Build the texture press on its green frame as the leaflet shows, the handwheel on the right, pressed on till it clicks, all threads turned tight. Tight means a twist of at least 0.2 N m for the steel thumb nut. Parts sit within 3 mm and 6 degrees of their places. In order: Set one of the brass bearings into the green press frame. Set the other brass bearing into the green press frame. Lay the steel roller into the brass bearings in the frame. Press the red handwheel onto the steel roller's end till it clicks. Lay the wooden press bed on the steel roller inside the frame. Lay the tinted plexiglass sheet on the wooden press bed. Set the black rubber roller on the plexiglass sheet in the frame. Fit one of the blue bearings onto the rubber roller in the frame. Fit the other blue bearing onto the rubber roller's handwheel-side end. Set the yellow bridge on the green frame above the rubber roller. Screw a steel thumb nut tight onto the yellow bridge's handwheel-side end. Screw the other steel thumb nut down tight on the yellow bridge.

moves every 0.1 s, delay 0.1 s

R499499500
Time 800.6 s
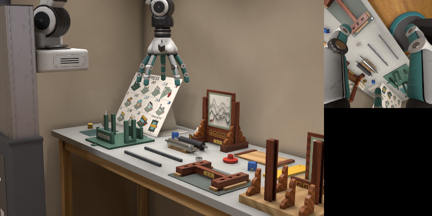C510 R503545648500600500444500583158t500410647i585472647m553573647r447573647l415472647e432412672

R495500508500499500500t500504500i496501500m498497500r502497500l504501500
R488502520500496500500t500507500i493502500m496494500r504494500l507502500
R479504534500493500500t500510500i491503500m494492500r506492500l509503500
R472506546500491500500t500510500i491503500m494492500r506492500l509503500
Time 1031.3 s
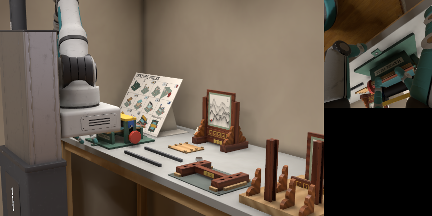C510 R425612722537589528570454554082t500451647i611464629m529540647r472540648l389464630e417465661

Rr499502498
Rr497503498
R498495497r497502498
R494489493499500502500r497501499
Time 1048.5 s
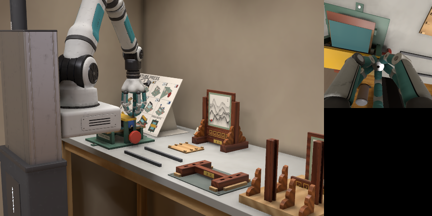C510 R471589731500600500493500400021t500483647i517496646m511516648r489516648l482495647e448461656

R499500498500458500500t500499500i500499500m500500499r500500499l499500500
R499500498500449500500t500497500i502498500m501501500r499502500l498500500
R499499499500448500500t500493499i505497500m504504499r497504499l494499499
R499499499500448500500i506496500m503503499r497504499l495498499
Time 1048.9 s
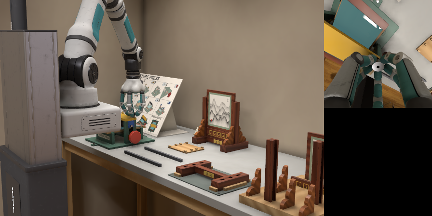C510 R471589731500600500543500410025t500481647i519495646m511517647r488517647l480494647e448461656

R500499498500448500500t500497500i504498501r499502500l497499501
R500499498500448500500i501499501l500499501
R500498499501448500500
R500499499500448500500r500499500l501500500
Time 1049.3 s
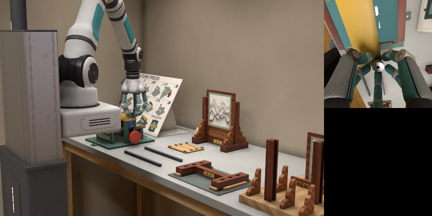C510 R471589731501600500594499466033t500476647i524492646m514520646r486520647l476493647e448461656

R500499498500448500500
R500499499500448500500
R500499499500448500500m500499500
R500499498500448500500
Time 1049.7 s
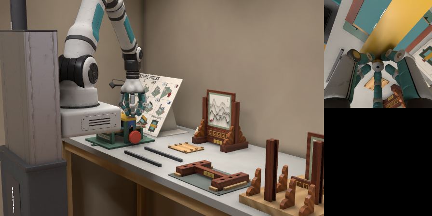C510 R471589731501600500591499541033t500476647i523492647m514520646r486519647l477492647e448461656

R500499498500448500500
R500499499500448500500
R500499499500448500500
R500499499500448500500
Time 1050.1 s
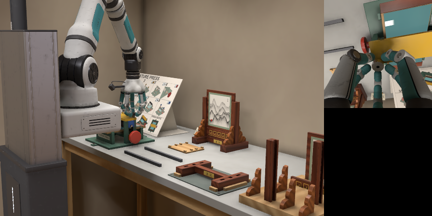C510 R471589731500600500537500593032t500476647i523492647m514519646r485519647l477492647e448461656

R500499498500448500500
R500499498500447500500
R500499499500447500500
R500498499500448500500
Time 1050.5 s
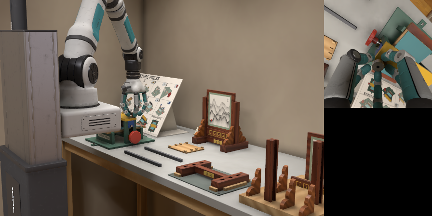C510 R471589731500600500461500592032t500476647i523492647m514519646r485519647l477492647e448461656

R499499499500448500500
R499499499500448500500
R500499499500448500500
R500499498500448500500
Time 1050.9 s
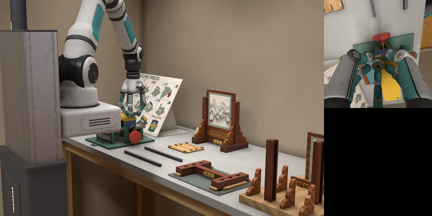C510 R471589731500600500408500538032t500476647i523492647m514519646r485519647l477492647e448461656

R500499498500448500500
R499499498501448500500
R500499499501448500500
R500499499500448500500
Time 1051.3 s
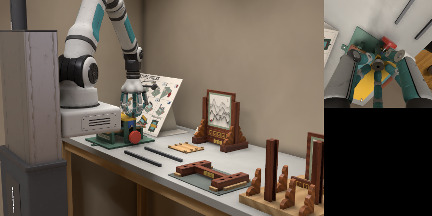C510 R471589731500600500407500463032t500476647i523492647m514519646r485519647l477492647e448461656

R500499499500453500500
R499499499500471500500
hold
hold
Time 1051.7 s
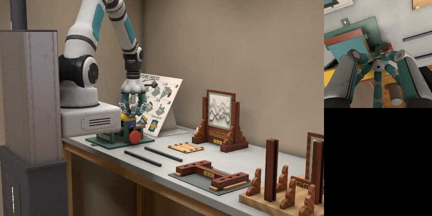C510 R471589731500600500447500415032t500476647i523492647m514519646r485519647l477492647e448461657

R500499498
hold
hold
R500498498
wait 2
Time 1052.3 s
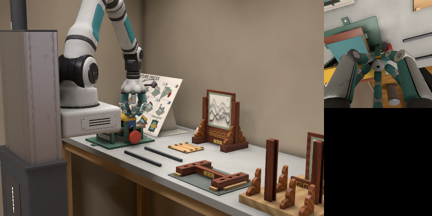C510 R471589731500600500448500415032t500476647i523492647m514519646r485519647l477492647e448461656

R500499498t500501500m500501501r501499500
Rt500504500i496501500m498498501r503497500l504501500
R500499499500501500500t500505500i495502500m497496500r503496500l505502500
R500499499500502500500t500505500i495502500m496495500r503495500l505502500
R500499499501506500500t500505500i495502500m496495500r503495500l505502500
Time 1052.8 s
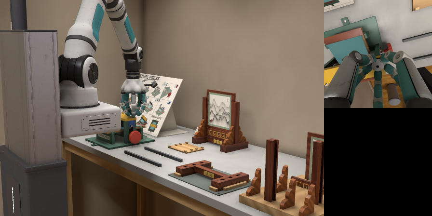C510 R471589731500600499447499415025t500480647i520493647m512517647r488517647l480494647e448461656

R500499498501523500500t500501500i495502500m497495500r504495500l501500500
R500499498500542500500t500502499i498501499m498498499r502498499l503500499
R500500498500551500500t500508496i491503495m493491494r507491494l511503494
R500500499500552500500t500514492i484506489m489486489r511485488l519506489
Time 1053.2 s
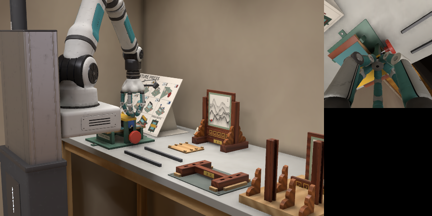C510 R471589731500600500417500445021t500481647i518494647m511515648r489515648l481494648e448460656

R500499499500552500500t500517490i480507487m486482486r513481485l523507486
R500499498500552500500t500516491m486483487r513482486
R500498498500552500500i481505488l521506487
R500498498500552500500
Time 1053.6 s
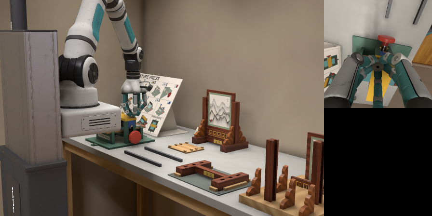C510 R471589731500600500402500519019t500483646i516495646m511513647r490514647l482494647e448461656

R500498498500552500500l521507487
R500498498500552500500
R500498498500552500500
R500498498500552500500
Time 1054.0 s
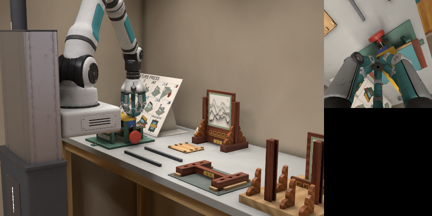C510 R471590731500600501443499582019t500483646i516495646m511514647r490514647l482495646e448460656

R500498498500552500500
R500498498500552500500
R500498498500552500500i481504488m485484486
R500498498500552500500
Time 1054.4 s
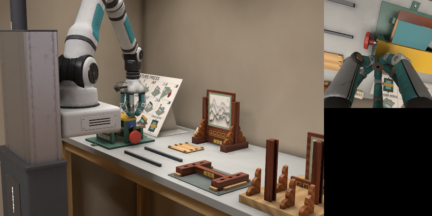C510 R471590731500600501516499599019t500483646i517495646m511513647r490514647l483495646e448460656

R500498498500552501500
R500498498500552501500
R500498498500553500500
R500498498500552500500
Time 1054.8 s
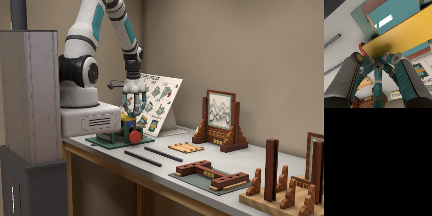C510 R471590731500600500580500560019t500483646i517495646m511514647r490514647l483495646e448461656

R500498498500552500500m484485487r511481487
R500498498500552500500
R500498498500552500500
R500498498500552500500
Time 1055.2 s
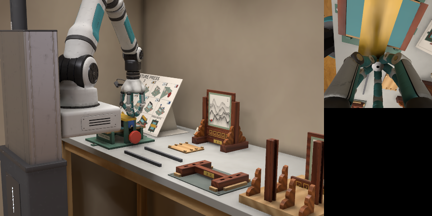C510 R471590731500600500597500477019t500483646i517495646m511514647r490513647l483494646e448461656

R500498498500552500500
R500498498500552500500
R500498498500553500500
R500498498500553500500
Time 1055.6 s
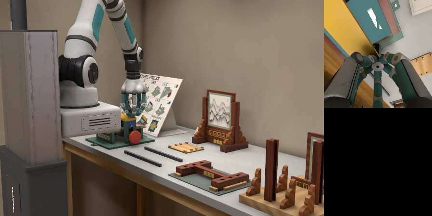C510 R471590731500600500562500421019t500482646i517495646m510514646r490513647l483494646e448461656

R499498498500552500500
R499498498500547500500
R500498498500528500500
R500498498500510499500
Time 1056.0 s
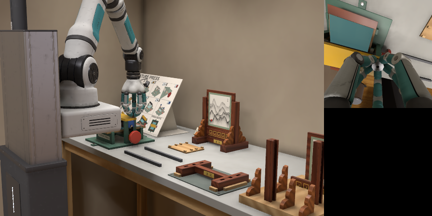C510 R471590731499600500496500400019t500482646i516495646m510514646r490513647l483494646e448461656

hold
Ri481503489r513482487
Rt500511494i486502492m489489491r509487491l515505491
R500498498500499500500t500503499i496501498m497497498r503496498l505502498
R500498498500498500500t500499500i501500500m500501500r499500500l499500500
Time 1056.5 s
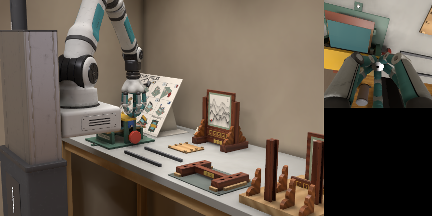C510 R471590731500600500492500400019t500482647i517495646m510514646r489513647l482494647e448461656

R500498498500497500500m500501500r500501500
R499499499500492500500t500500499m500501499r500501499
R499499499500475500500t500500499i500500499m501501499r500501499l500500499
R500499499500457500500t500497499i503499499m502503499r498503499l497499499
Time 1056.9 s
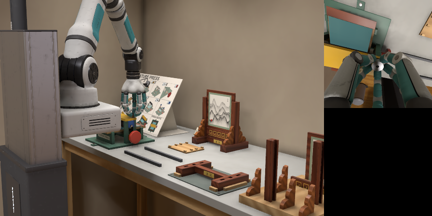C510 R471590731500600500503500400023t500480647i519495646m511516646r488515647l480493647e448461656

R500499499500449500500t500495500i504497500m503504501r497505500l496499500
R499499498500448500500i505497500l497499500
R499499498500448500500t500498500i502499500r499503500
R500499499500448500500i500500501m501501500r500501500
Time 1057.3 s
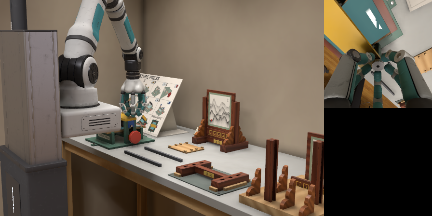C510 R471590730500600500569499428032t500475647i523493646m514519647r485519646l477492646e448461656

R500499499500448500500t500501500
R500499499500448501500
R500498499500448501500
R500498499501448500500
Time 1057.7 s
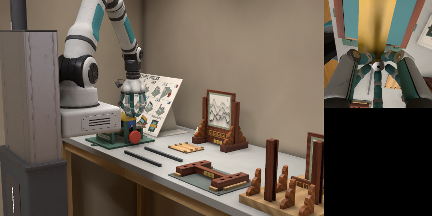C510 R471590731500600500600500507033t500476647i523493647m514520647r485520646l477492646e448461656

R500499498501448500500
R500499498500448500500
R500499499500448500500
R500499499500448500500
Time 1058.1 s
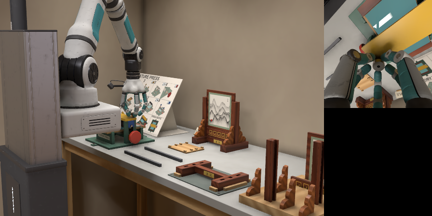C510 R471589730500600500574500568033t500476647i522493647m514520647r485520646l477492646e448460656

R500499499500448500500
R500499499500448500500
R499499499500448500500
R499499498500448500500
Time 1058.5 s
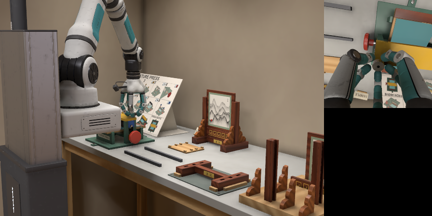C510 R471590731500600500496500600033t500476647i522493647m514520647r485520646l477492646e448461656

R500499498500447500500
R500499499501447500500
R500499499501448500500
R500498498500448500500
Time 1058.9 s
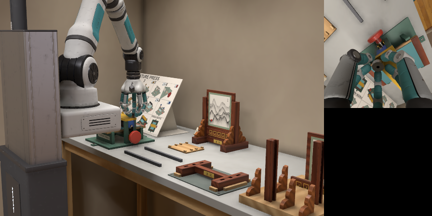C510 R471590731499600500434499575033t500476647i522493647m514520647r485520646l477492646e448461656

R500498498500448499500
R500499499500448500500
R499499499500448500500
R500499499500448500500
